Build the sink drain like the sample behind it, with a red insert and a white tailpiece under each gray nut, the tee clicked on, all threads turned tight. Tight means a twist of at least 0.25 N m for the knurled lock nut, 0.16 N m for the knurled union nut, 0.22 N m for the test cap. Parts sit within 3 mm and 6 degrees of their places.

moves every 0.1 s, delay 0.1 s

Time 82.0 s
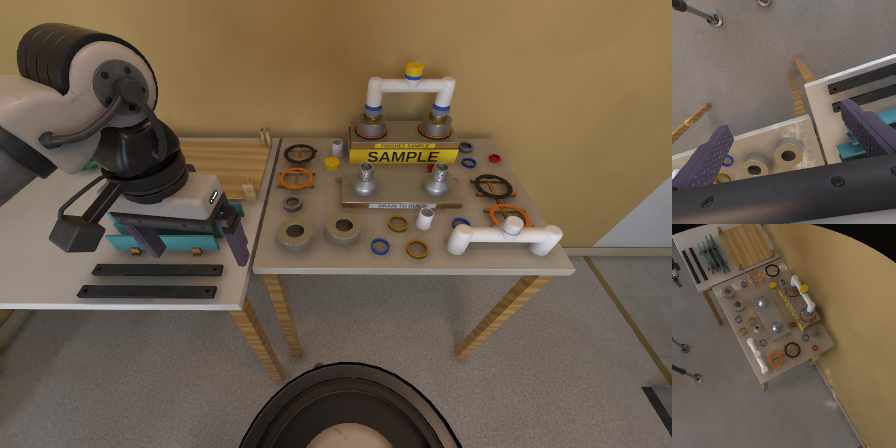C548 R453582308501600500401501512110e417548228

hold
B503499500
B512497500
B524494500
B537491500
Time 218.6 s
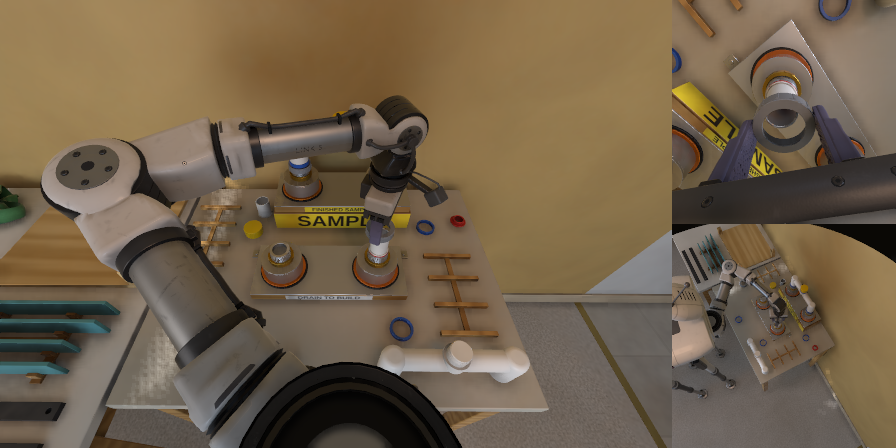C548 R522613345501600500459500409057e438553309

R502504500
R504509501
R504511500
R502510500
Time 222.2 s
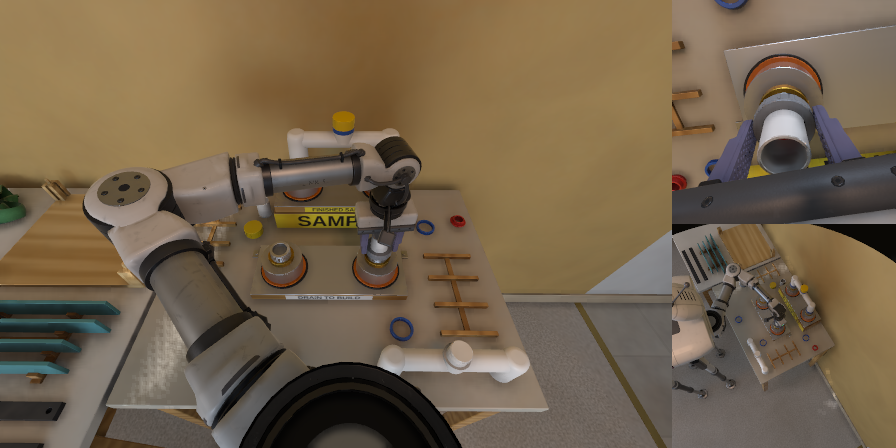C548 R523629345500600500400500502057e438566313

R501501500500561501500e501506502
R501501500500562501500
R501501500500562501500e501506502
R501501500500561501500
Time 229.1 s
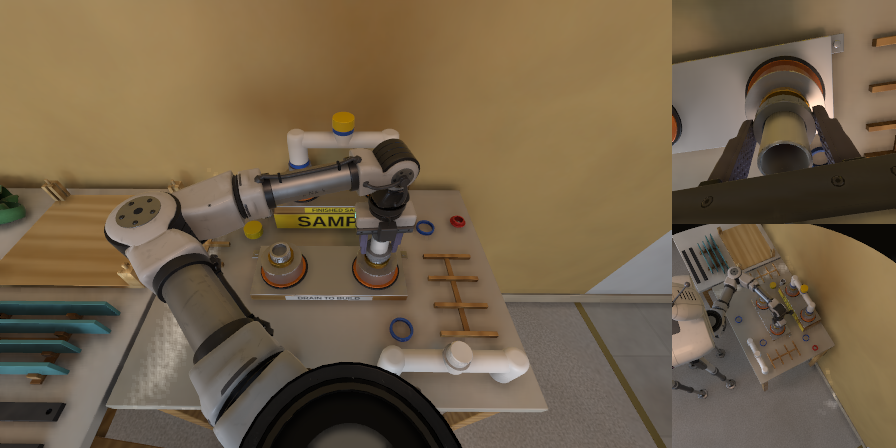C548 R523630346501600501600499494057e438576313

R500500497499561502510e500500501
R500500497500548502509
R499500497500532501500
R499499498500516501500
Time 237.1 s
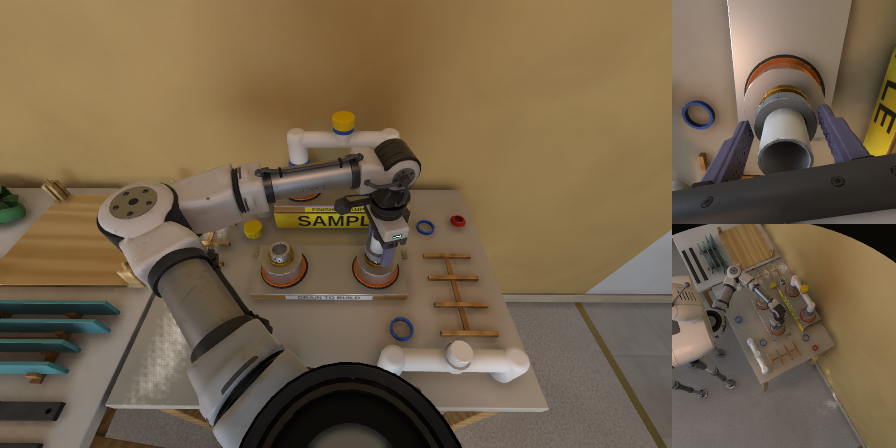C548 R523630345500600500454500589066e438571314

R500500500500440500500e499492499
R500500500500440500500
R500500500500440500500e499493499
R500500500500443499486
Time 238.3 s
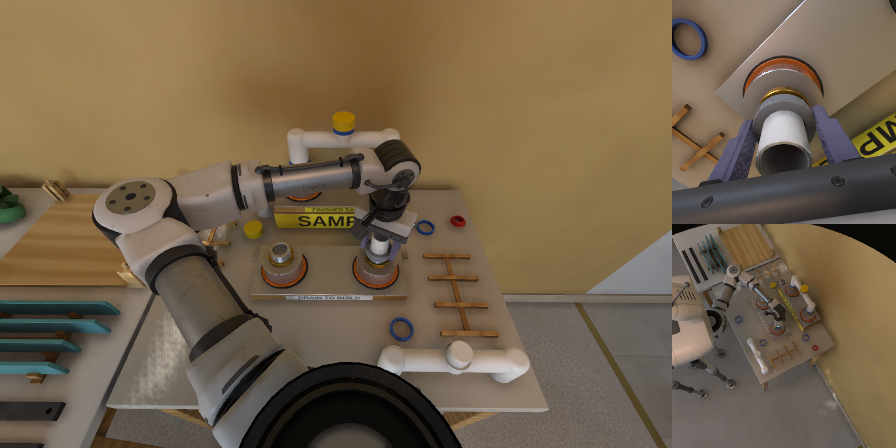C548 R523631345500600500418500558057e438569313

R501499500500562500500e501505501
R501499500500562500500
R502499500500561500500
R502499499500561500500e501503501
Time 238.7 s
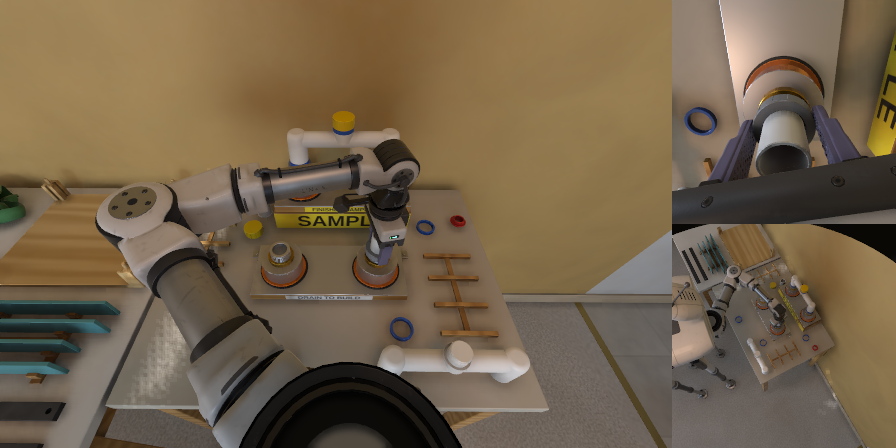C548 R523631345500600500491500600057e438572313

R502499499500561500500
R502499499500561500500
R502499498500561501500e500504501
R502499498500561501500
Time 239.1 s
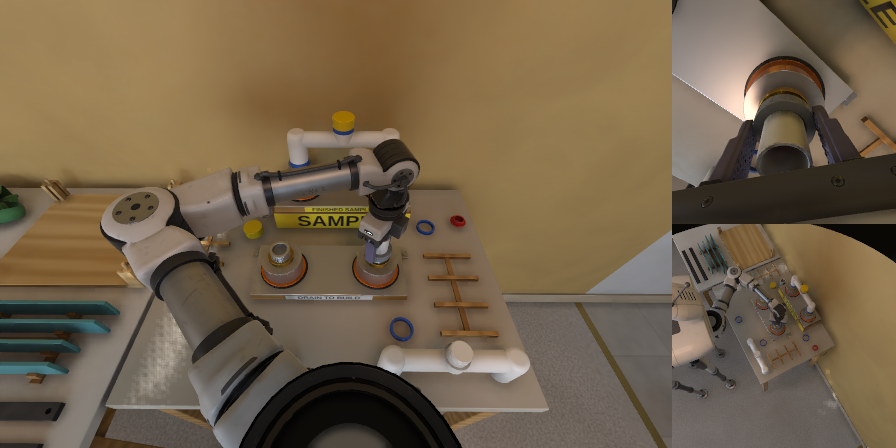C548 R523631346500600500569500572057e437574313

R501499498499562501500e501501501
R501499498499560501500
R501499498499553501500
R501499498499544501500e502501502
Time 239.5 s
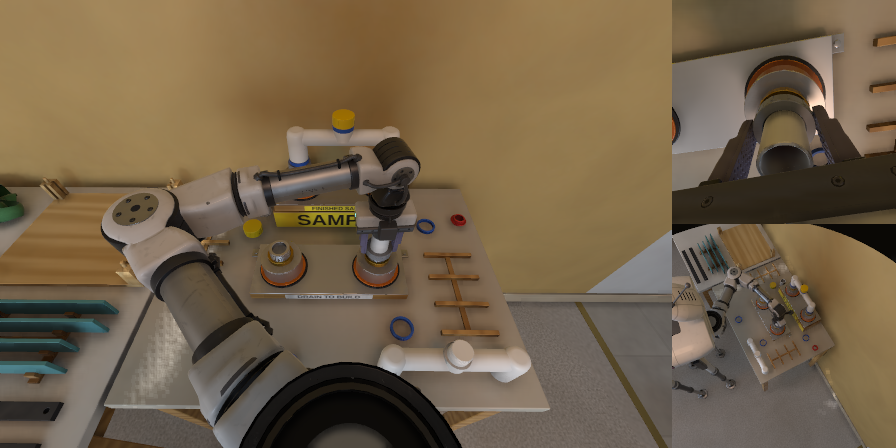C548 R523630346501600501600499496057e437574313

R500499498499535501500
R500499498499527501500
R500499498500516501500
hold
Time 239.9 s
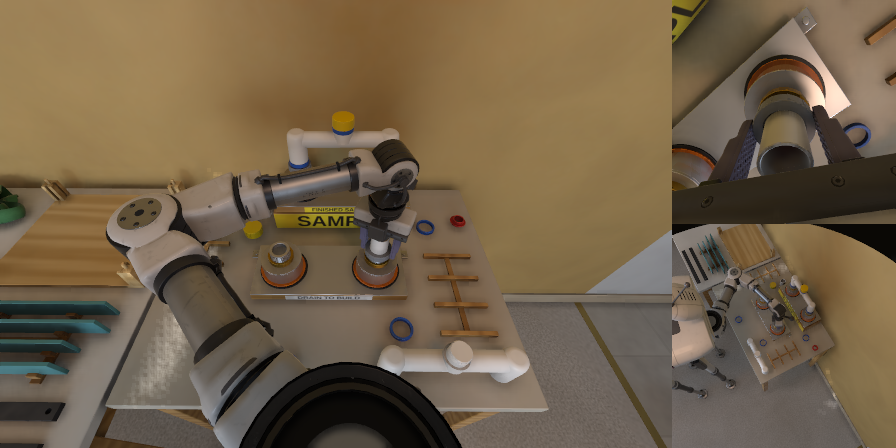C548 R523631346501600500587499451057e437577313

hold
R500499498500510501500
R500499498500519501500
R500499498500516501500
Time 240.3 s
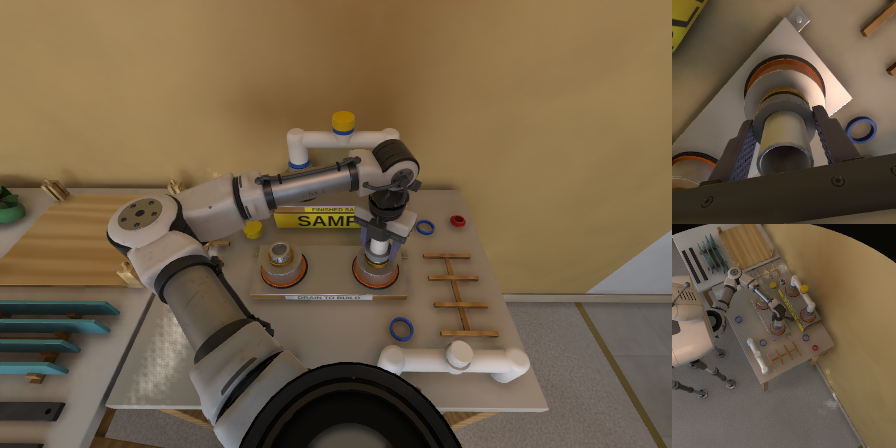C548 R523631346501600500583499444057e437577313

hold
hold
R500499498500502501510
R500499498500502501509
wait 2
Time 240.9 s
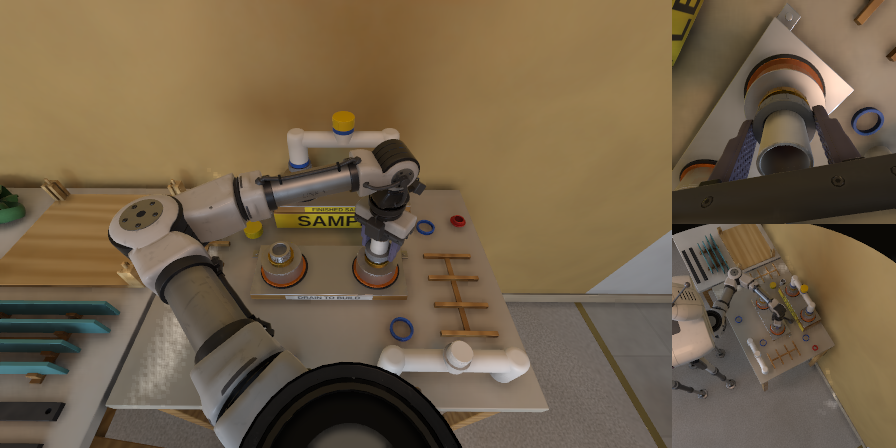C548 R523631345501600500578499437057e438577314

hold
hold
hold
hold
R500488500500499500500
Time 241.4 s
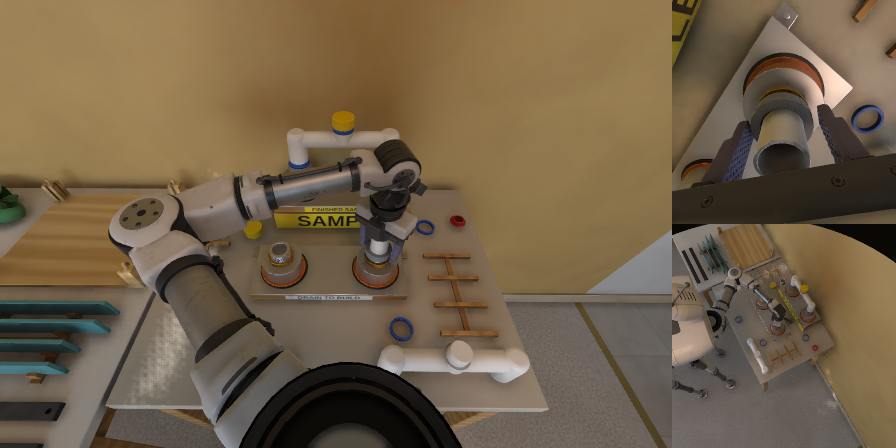C548 R523631345500600500577500436066e438577314

R500474501500497500500e502484501
R504461503500493500500e506476504
R510458505500488500500e512473508
R520468508500485500500e519478514
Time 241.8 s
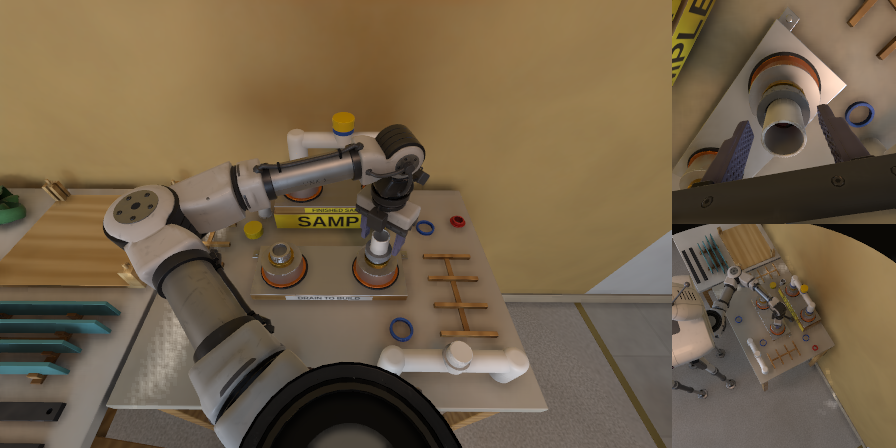C548 R524622346500600500580500439066e439572314

R529483512500483500500e527485520
R537502517500480500500e535493525
R541516521500477500500e538501526
R541525524500475500500e539506525
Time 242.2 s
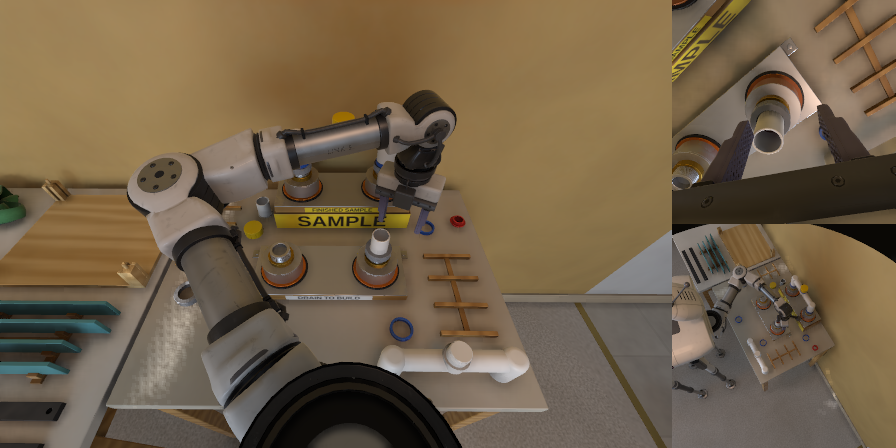C548 R535614350500600500592500460066e449565322

R538527528500474500500e538509522
R534528533501474500500e537510519
R530528536501474500500e535512516
R526528539501475500500e535513514
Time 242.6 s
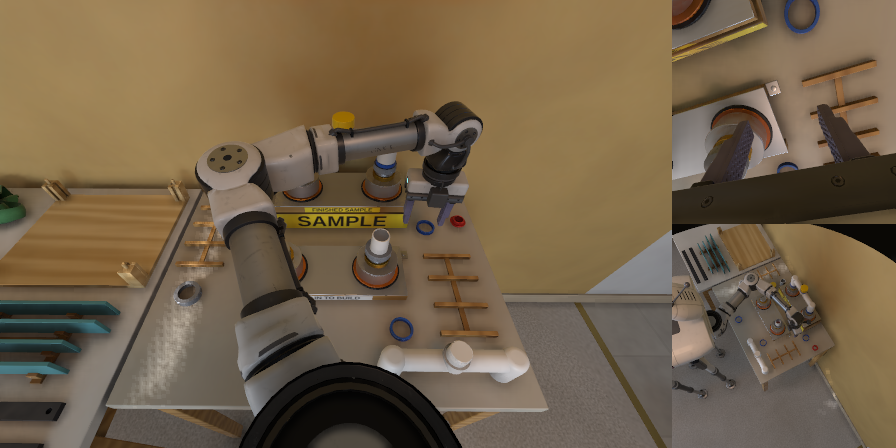C548 R550624362499600499600501496066e465568331

R522529540501477500500e534515512
R518533538501480499500e531518510
R515537532500483499500e526520507
R509535520500489500500
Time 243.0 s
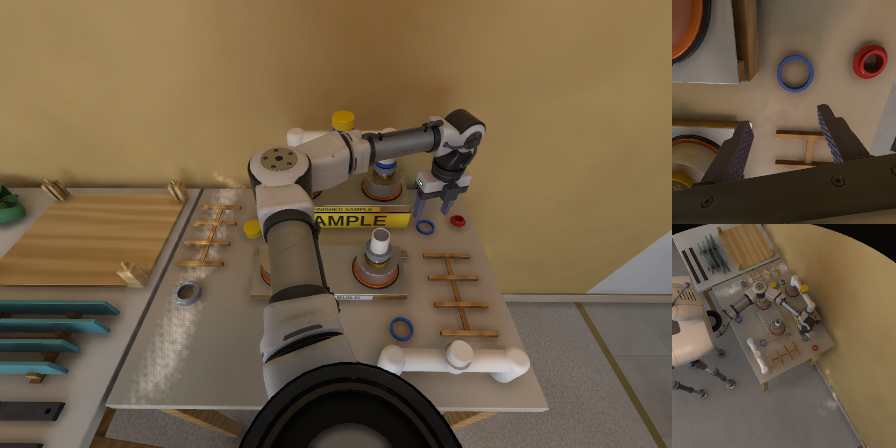C548 R560635377499600500596501528066e479574336

R504528510501494500500
R500516503
hold
hold
